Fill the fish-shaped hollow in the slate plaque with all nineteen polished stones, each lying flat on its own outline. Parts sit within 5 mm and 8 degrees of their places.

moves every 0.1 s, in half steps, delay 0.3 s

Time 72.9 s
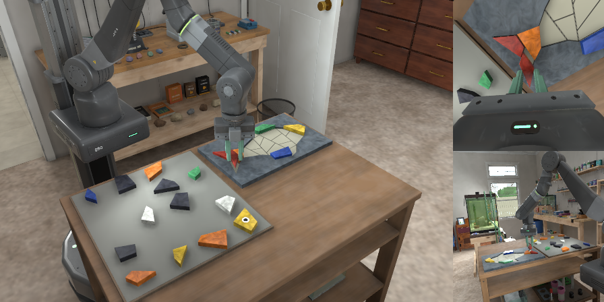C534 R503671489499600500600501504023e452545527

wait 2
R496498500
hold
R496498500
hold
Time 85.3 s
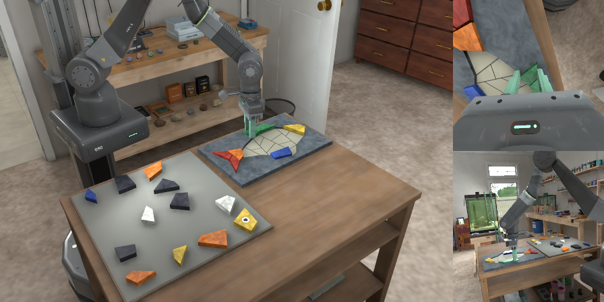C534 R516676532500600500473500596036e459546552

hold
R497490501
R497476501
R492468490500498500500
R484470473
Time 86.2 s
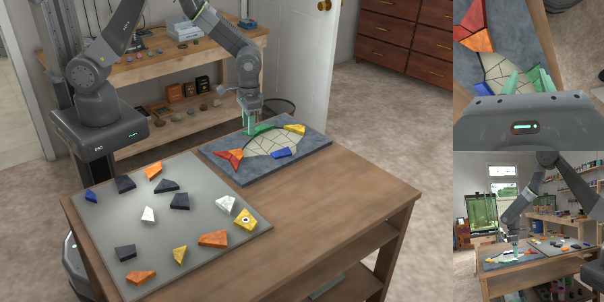C534 R514670528500600500472500596045e456543551

R445484389498490499500
R445486389500490500500
R443490388500490500500
R443492388499490502500
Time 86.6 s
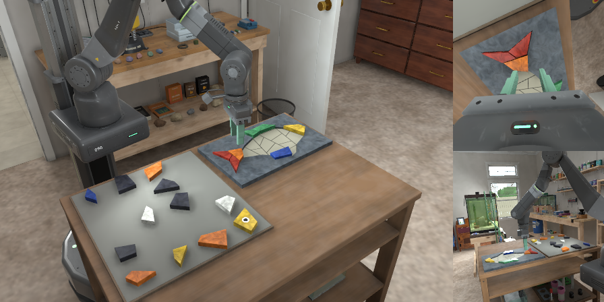C534 R502666503500600500464500593045e448539537

R443494388497492501500
R445498389498492499500
R445498389500490500500
R446498388499490502500
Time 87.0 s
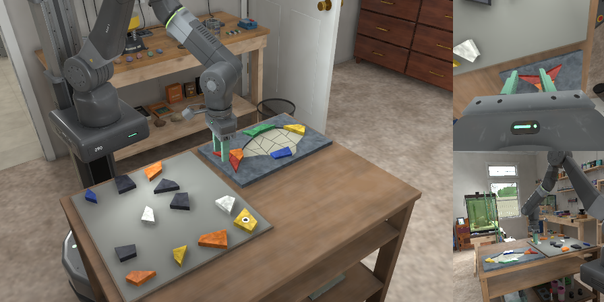C534 R490664479500600500458500591045e443539523

R446498388497492501500
R445498389498492499500
R445500389500490500500
R445500389500490500500
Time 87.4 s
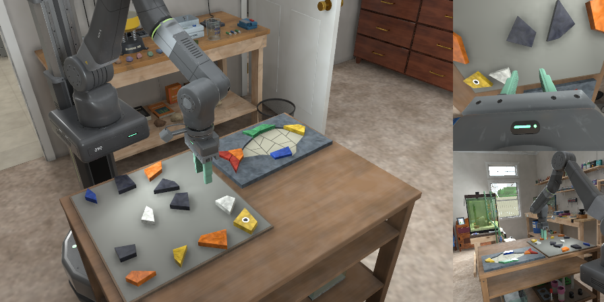C534 R478664454500600500452500588045e438543510

R446502390498492499500
R446502390497492501500
R445504389499490502500
R445504389500490500500
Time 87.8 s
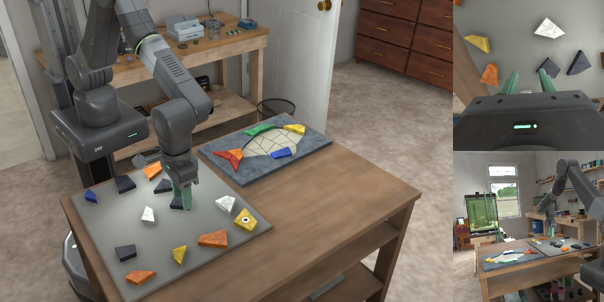C534 R468664432500600501446500584045e435547499

R446506390498492499500
R450506395497492501500
R456508413497492501500
R469510437498494499500
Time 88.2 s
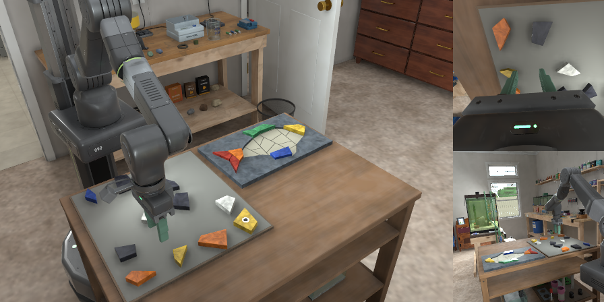C534 R454666405500600501440500580045e428560481

R482506465
R494502487
hold
hold
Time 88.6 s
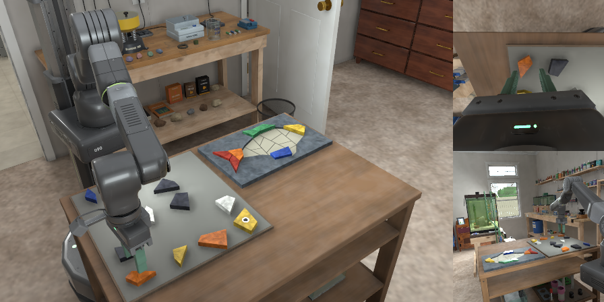C534 R447668390500600500436500577045e425570472

hold
hold
hold
R502496504
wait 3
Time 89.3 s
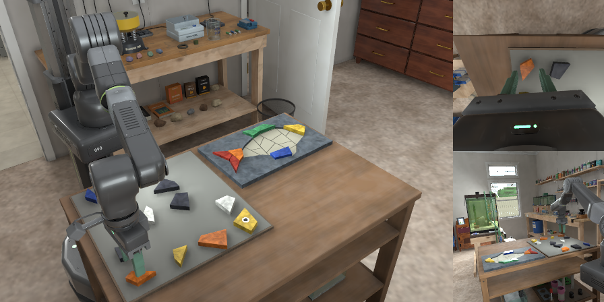C534 R447668389500600500437500577045e425571472

R502512501502498501500
R503526499502496501500
R502530501
R501524503
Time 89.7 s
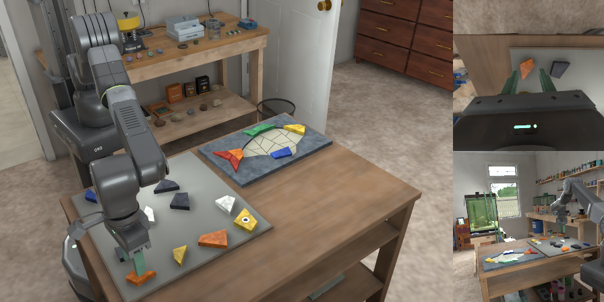C534 R448669390500600500436500577045e426571471

R499518502
R499516502
R499510502
hold
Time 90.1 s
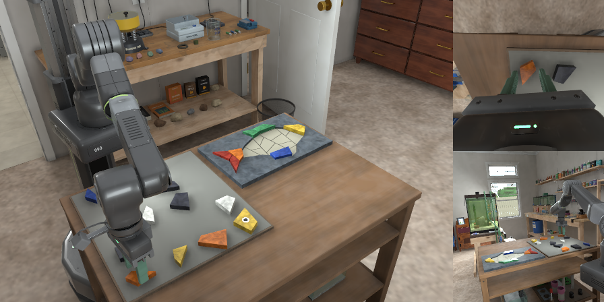C534 R448674389500600501435499576045e427574470

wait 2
R501498503500500500460
R501498503500500500460
R501498503500500500460
hold
R499498502500500500463
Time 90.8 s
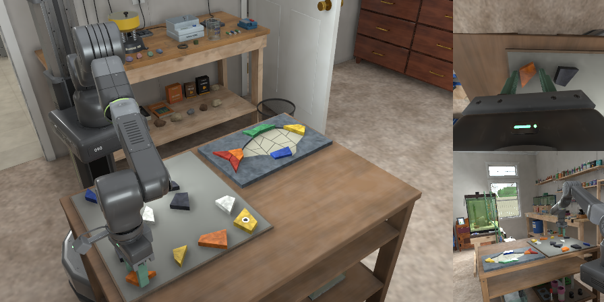C534 R448676389500600501435499576045e427575469

hold
R499494502
R501488503
R501478503
R501472503
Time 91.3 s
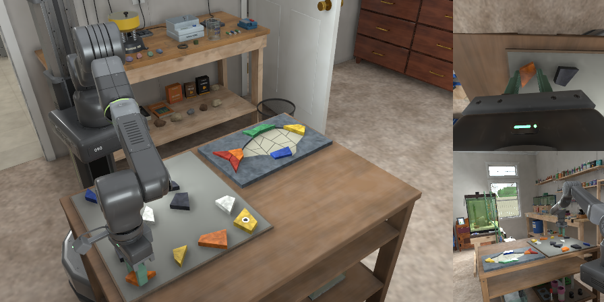C534 R448676389500600501435499576035e427576469

R504472512499504502500
R513476527497510501500
R530480554498518499500
R545484583500530500500
